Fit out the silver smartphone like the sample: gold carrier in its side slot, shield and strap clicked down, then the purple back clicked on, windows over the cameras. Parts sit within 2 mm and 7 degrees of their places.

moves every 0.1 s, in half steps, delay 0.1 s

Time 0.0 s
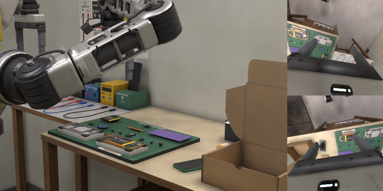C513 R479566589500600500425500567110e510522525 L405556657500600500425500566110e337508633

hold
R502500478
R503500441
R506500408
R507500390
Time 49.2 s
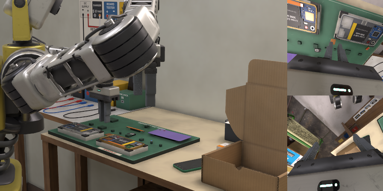C513 R500566517500600500477500597110e493527447 L471619661499600500429500570016e405553677

L592500450
L592504450e613462495
L592508450e614468485
L592512452
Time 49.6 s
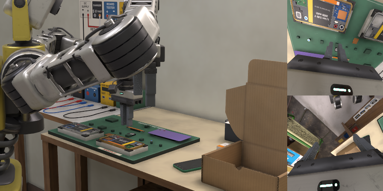C513 R500566517500600500477500597110e493527447 L491620650499600500429500570016e430546676

L585518452
L563518465
L536514481
L515510492
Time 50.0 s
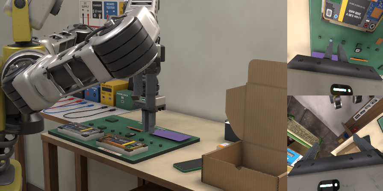C513 R501566517500600500477500597110e493527447 L507623641499600500429500570016e446545670

L507508498
hold
hold
hold
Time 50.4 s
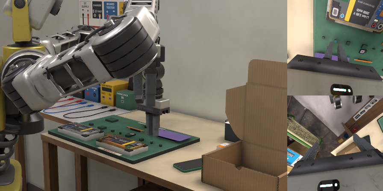C513 R500566517500600500477500597110e493527447 L509625640500600500429500570016e447546670

L500500500
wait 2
L500512500
L501522498
L501520498
L498514499
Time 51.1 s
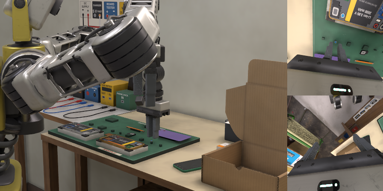C513 R500566517500600500477500597110e493527447 L509628640500600500429500570016e448547670

L500508500
L500506500
hold
hold
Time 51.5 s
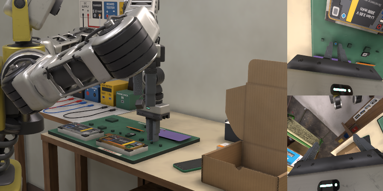C513 R500566517500600500477500597110e493527447 L509629640500600500429500570016e448548670

L500500500500500500493
hold
hold
L500500500500500500497
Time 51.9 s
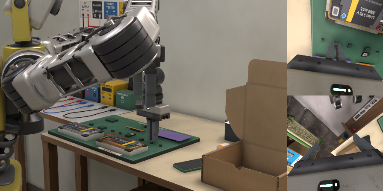C513 R500566517500600500477500597110e493527447 L509629640500600500429500570009e448548670

hold
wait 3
L500494500
L500486500
L500478500
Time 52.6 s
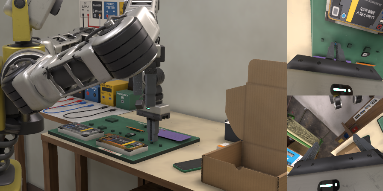C513 R500566517500600500477500597110e493527447 L509629640500600500429500570008e448547670

L496472501
L476470512e470482511
L450470524
L426474536
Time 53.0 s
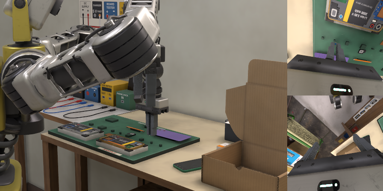C513 R501566517500600500477500597110e493528447 L505623642500600500429500570008e441545672

L409480546
L402488548
L402494548
L402500548
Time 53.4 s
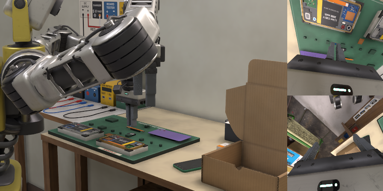C513 R500566517500600500477500597110e493528447 L485619652501600500429501570008e416550677

L402506548
L402512548
L407518545
L433520532
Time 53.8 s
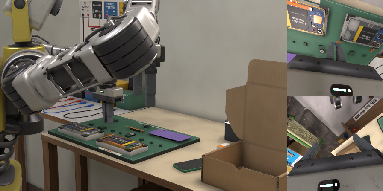C513 R500566517500600500477500597110e493528447 L464620662501600500429501570008e390560673

L464518519
L483514508
L493510504
hold
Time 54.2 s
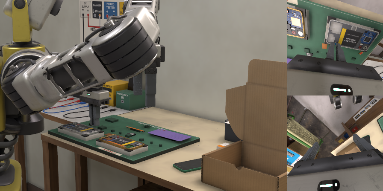C513 R500566517500600500477500597110e493528447 L457624666500600500429500570008e385561670

hold
hold
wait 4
L500504500
L500508500
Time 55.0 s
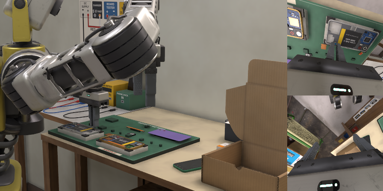C513 R500566517500600500477500597110e493527447 L457624666500600500429500570008e385561670

L500510500
L500508500
hold
hold
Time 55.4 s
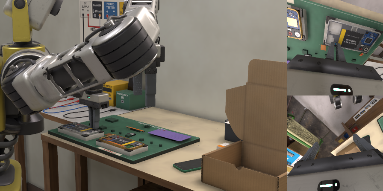C513 R500566517500600500477500597110e493527447 L457626666500600500429500570008e385561670

hold
L500500500500500500505
hold
hold
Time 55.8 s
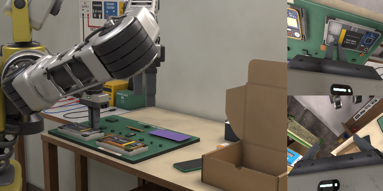C513 R500566517500600500477500597110e493527447 L457626666500600500429500570013e385561670

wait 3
L500494500
L504488499
L527482499500498500500
L556478499500496500521
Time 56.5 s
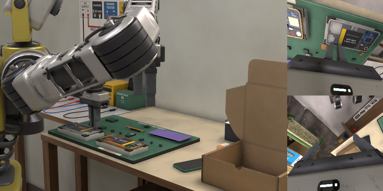C513 R500566517500600500477500597110e493528447 L459624666500600500429500570013e388560672

L583480500500494500500
L598488499500494500500
L602502498500492500500e613458518
L598510499500492500500e612458507
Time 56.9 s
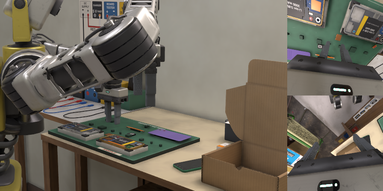C513 R500565517500600500477500597110e493527447 L479621665500600500425500566034e409552677

L572514501
L541514501501496498500
L517514498501498498500
L506510500
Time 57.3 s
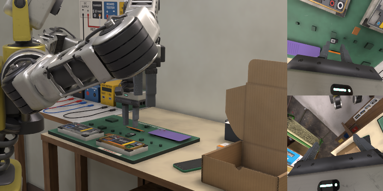C513 R500566517500600500477500597110e493527447 L490624665500600500423500564034e422548677

hold
hold
L500500500
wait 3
L500514500500504500500
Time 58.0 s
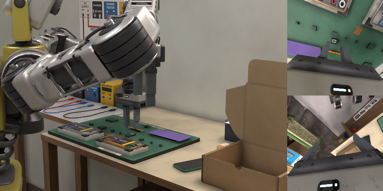C513 R500566517500600500477500597110e493527447 L490625665500600500423500564034e422549677

L502526499500508500500
L502528499
L500522500
L500514500
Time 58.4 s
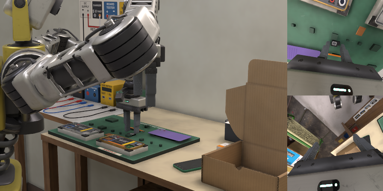C513 R500566517500600500477500597110e493527447 L490630665500600500426500567034e424550677

L500508500
hold
hold
L500500500500500500495
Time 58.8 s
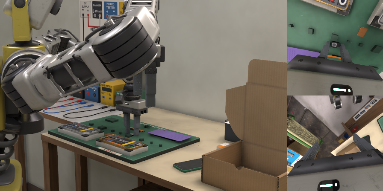C513 R500566517500600500477500597110e493527447 L490631665500600500426500567034e424550677

hold
hold
hold
L500500500500500500497
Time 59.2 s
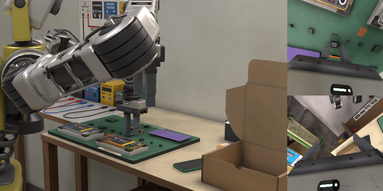C513 R500566517500600500477500597110e493527447 L490631665500600500426500567029e424550677

hold
L500500500500500500496
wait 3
L500490500
L500480500
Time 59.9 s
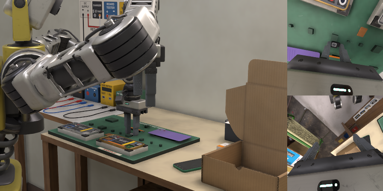C513 R500566517500600500477500597110e493527447 L490631665500600500426500567027e424550677

L500470500
L496466501500496500500
L474464497500472500500
L448470492500442500500
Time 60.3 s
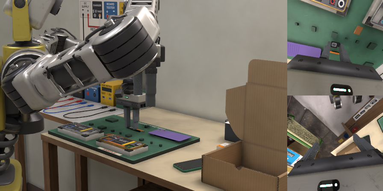C513 R501566517500600500477500597110e493527447 L488623665500600500420500560027e419549677

L436478491500420500500
L432488490499408502500
L430496490499404502500
L430500490500402500500
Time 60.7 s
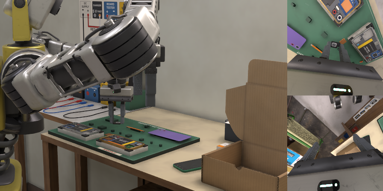C513 R500566517500600500477500597110e493527447 L473620663500600500400500499027e403554676

L430506491500402500500
L434510493498406499500e430532475
L448514492498428499500e448528478
L467514493500452500500e467516485
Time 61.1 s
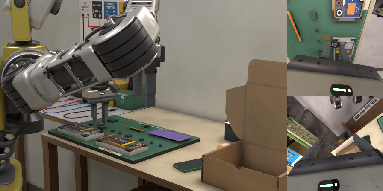C513 R500566517500600500477500597110e493527447 L460622661501600500422501437027e388560672

L482512497499476502500
L492508500
L498506499
L500502500500500500500
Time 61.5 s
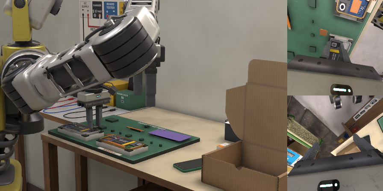C513 R500566517500600500477500597110e493527447 L457624661500600500429500429027e386561671

L500500500
hold
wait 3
L500504500
L500508500
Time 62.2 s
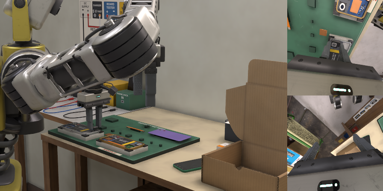C513 R500566517500600500477500597110e493527447 L457624661500600500429500429027e386561671

L500510500
L500508500
hold
hold
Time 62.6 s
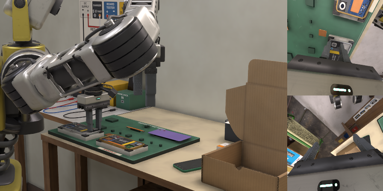C513 R500566517500600500477500597110e493527447 L457626661500600500429500429027e386561671

hold
L500500500500500500510
L500500500500500500505
hold
hold
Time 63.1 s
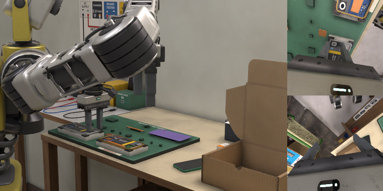C513 R500566517500600500477500597110e493527447 L457626661500600500429500429032e386561671

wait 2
L500494500
L503488503500502500500
L523480516500520500500
L546474531500540500482
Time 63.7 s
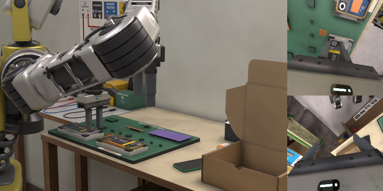C513 R500566517500600500477500597110e493527447 L458624661500600500428500431032e388560672

L569476545500554500500
L583482553500564500500
L588488557500568500500
L588494557501568498500
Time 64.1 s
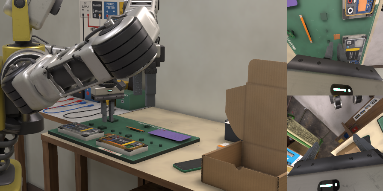C513 R500566517500600500477500597110e493527447 L474620672500600499405499468014e405554677

L588500559502568499500e590470505
L588506559502568501500e598470499
L588512559500568500500e602480492
L582520555501564498500e595494486
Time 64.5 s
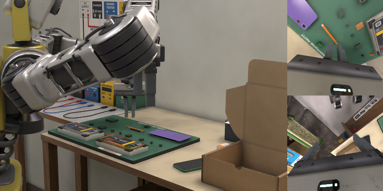C513 R500566517500600500477500597110e493527447 L493620684499600500402499518014e426548676

L558520540501550498500e570500486
L532518521502534499500e544504491
L514514510502518499500e522504496
L505510505e511504499
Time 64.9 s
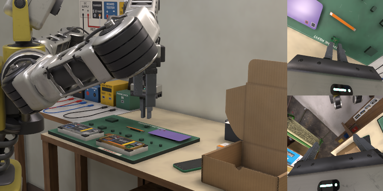C513 R500565517500600500477500597110e493527447 L504624691500600500413500549014e438548674

L501506502500500500500e502508501
Le502504501
hold
hold
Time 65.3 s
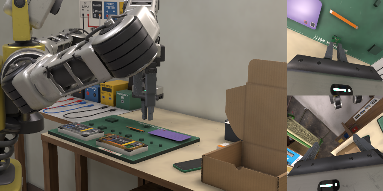C513 R500566517500600500477500597110e493527447 L505625692500600500413500550014e438549674

hold
hold
L502502507485500508500
L508502510473500517500
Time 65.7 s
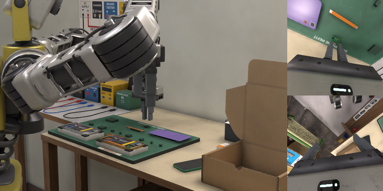C513 R500566517500600500477500597110e493527447 L505625692497600496413500550014e440550673

L509506505471502517500
L502510499475502514500
L496512499480500511500
L499512498483498510500
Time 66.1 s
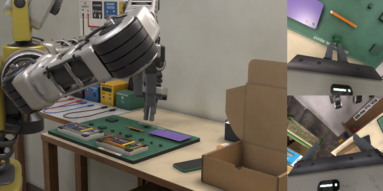C513 R500566517500600500477500597110e493527447 L506627693486596477414500551014e455557666

L499512496488500507500
L497510495
L496508499
L498508499
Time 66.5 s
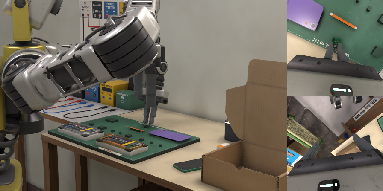C513 R500566517500600500477500597110e493527447 L505629692483594471414500551014e461562662

L501508498
hold
L498504501
L498504499500500500495
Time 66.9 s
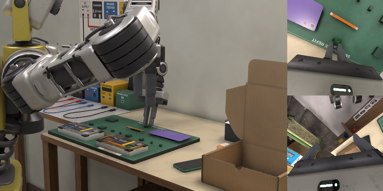C513 R500566517500600500477500597110e493527447 L505630691483594472414500551014e461562662

hold
hold
L500500500500500500497
hold
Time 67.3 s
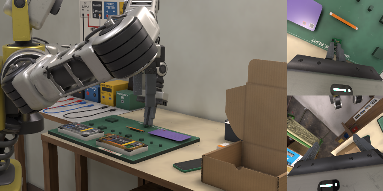C513 R500566517500600500477500597110e493527447 L505630691483594471414500551008e460562662

hold
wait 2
L500486500
L498472499
L488470493502512499500
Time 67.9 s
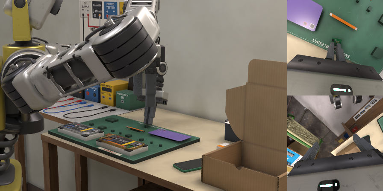C513 R500566517500600500477500597110e493527447 L505627691483594472414500551008e459560663

L476476483505528497500
L469478477505534495500
L460478471506542493500e429460533
L446480463506552493500
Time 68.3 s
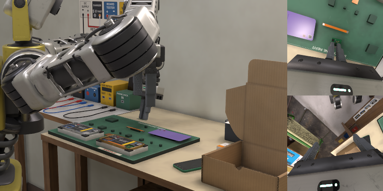C513 R500566517500600500477500597110e493527447 L498622687480596481429500571008e444551672

L436482454504560493500
L427486447505570491500
L422490444506576487500
L419492441504578486500
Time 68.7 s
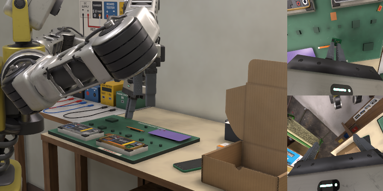C513 R501566517500600500477500597110e493527447 L483619676482598495473500596008e422549677

L417496440499580487500
L417502440497580487500
L417506440497580487500
L417512440495580488500
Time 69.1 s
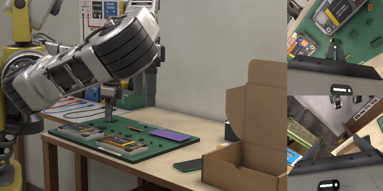C513 R500566517500600500477500597110e493527447 L464619663493600503532499595008e398556675

L424518444492574490500e403536461
L446518461494556492500e428526466
L471516478495536497500e462516479
L486514490498518499500e482506491
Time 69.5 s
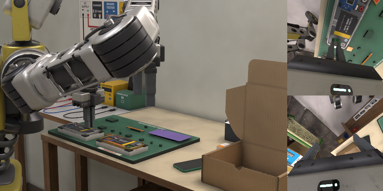C513 R500566517500600500477500597110e493527447 L452623655500600500569500572008e382562668

L495508497
L496504499
hold
hold
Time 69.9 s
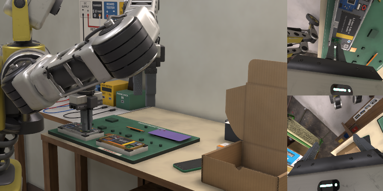C513 R500566517500600500477500597110e493527447 L451624654500600500571500571008e381562668

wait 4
L502504501
L502508501
L500508500
L500506500
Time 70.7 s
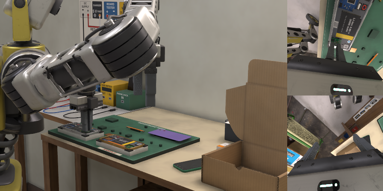C513 R500566517500600500477500597110e493527447 L452625654500600500571500571008e381562668

L500504500
hold
hold
L500500500500500500505
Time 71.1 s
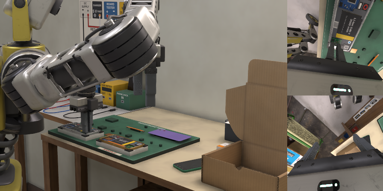C513 R500566517500600500477500597110e493527447 L451626654500600500571500571008e381562668

hold
hold
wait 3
L500494500
L499488502500496500500
